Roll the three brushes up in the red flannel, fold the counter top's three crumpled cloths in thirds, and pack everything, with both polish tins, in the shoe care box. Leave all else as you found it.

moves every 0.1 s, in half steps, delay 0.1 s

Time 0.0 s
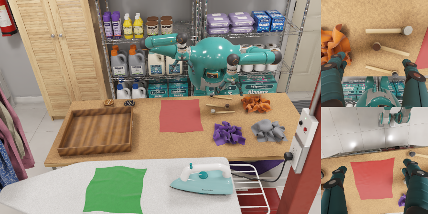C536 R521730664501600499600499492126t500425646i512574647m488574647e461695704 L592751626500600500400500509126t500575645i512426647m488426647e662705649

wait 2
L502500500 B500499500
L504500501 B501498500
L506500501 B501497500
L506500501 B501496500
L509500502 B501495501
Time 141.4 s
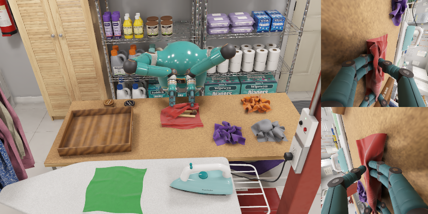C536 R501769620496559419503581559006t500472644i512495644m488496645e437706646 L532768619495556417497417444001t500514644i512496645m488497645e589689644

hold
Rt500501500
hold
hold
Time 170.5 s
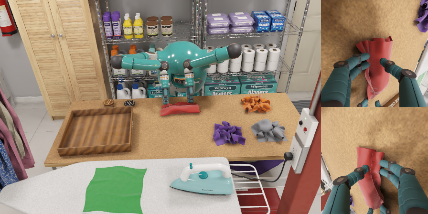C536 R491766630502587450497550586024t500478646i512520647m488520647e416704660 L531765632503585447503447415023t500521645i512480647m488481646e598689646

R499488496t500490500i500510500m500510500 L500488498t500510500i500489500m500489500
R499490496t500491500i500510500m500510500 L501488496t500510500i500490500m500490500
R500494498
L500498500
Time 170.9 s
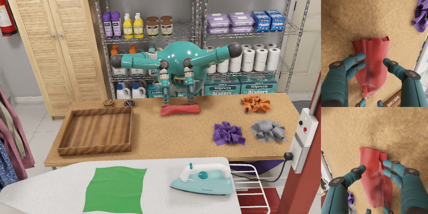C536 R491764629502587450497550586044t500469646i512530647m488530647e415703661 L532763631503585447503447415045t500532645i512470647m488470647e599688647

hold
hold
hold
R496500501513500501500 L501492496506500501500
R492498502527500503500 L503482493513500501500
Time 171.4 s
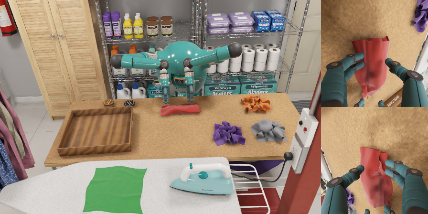C536 R491764630502588453497547588048t500467646i512532647m488532647e415703661 L532763631503586448503448414048t500533645i512468647m488468646e599688647

R492496502535500501500 L504478491515500501500
R495498503535500501500 L504480489516500501500
R495500503535500501500 L504482489516500501500
R494500501533500501500e509500494 L502482489515500501500e512496508
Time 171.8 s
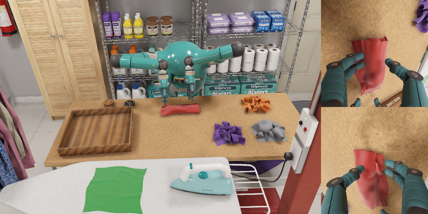C536 R489763631501597477497523597048t500467646i512532647m488532647e415703660 L532758629502591459504459409048t500533645i512468647m488468646e604688648

R496504499531500500500 L504484489516500501500
R496510499529500500500 L503484487518500500500
R498518498529500500500 L503486485518500500500
R498522498527500501500 L503488485516500501500
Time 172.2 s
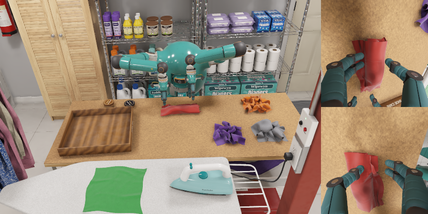C536 R489765631501600497497503600048t500467646i512532647m488532647e418705658 L533755627502595470504470405048t500533645i512468647m488468646e606689649

R498520498527500501500 L503490487516500501500
R498518498525500501500 L501492487516500501500
R500516500518500500500 L501494487513500501500
R500514502509500502500 L500496492508500500500
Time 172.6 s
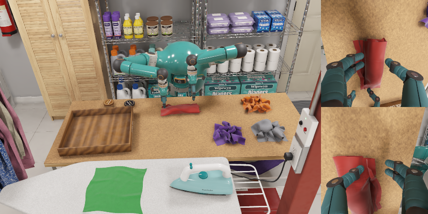C536 R488770631500598517497483598048t500467646i512532647m488532647e420709654 L533753624501599483504483402048t500533645i512468647m488468646e607691648

R500510502504500501500 L499498494
R500508502504500499500 L499500496504500499500
R499506506
R500504508
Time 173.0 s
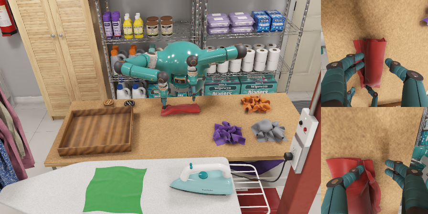C536 R488771632500598520497480598048t500467646i512532647m488532647e421711653 L533753624501599486504486401048t500533645i512468647m488468646e606691647

R502502512
R503502516e499490504
R501500516e499490504
R499500516
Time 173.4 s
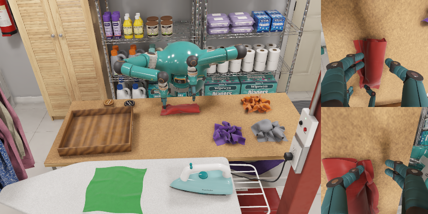C536 R489772635500598520497480598048t500467646i512532647m488532647e420709654 L533753624501599486504486401048t500533645i512468647m488468646e606691647

R500502520
R502502520 L500500500
R503500522
R501500524
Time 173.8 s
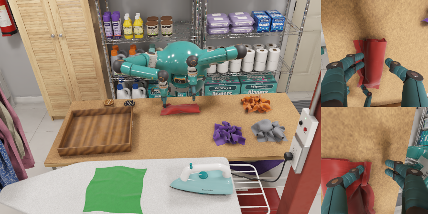C536 R489772639500598520497480598048t500467646i512532647m488532647e419709655 L533753624501599486504486401048t500533645i512468647m488468646e606691647

R501502526
R501502526
R501500524
R501500522
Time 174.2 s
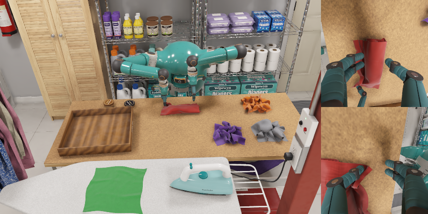C536 R489772645500598520497480598048t500467646i512532647m488532647e418709656 L533753624501599486504486401048t500533645i512468647m488468646e606691647

R500500520
R502498520
R502492518496500501500
R499484515492500502500
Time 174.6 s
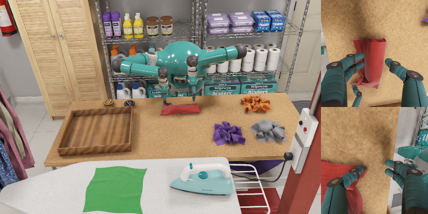C536 R489772649500598520497480598048t500467646i512532647m488532647e417708657 L533753624501599486504486401048t500533645i512468647m488468646e606691647

R499474513492500500500e495474515
R500468510492500500500e495474515
R500480508
R500494502
